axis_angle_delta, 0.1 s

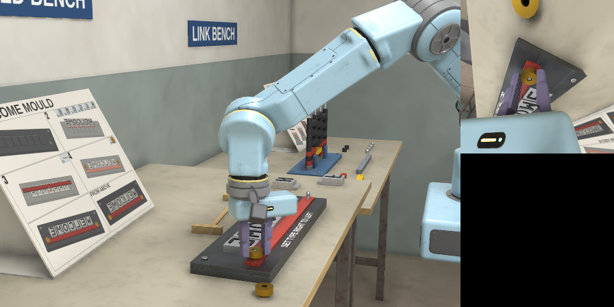R 438 481 46, 0 1 -100, 77 64 0, 25. Camera 148 1358 383, 34 -92 -19, -94 -34 0

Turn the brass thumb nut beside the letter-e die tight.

position: 0.3 -0.5 0.0; rotation: 0.00 0.00 -1.00 27.5; gripper: 1.6
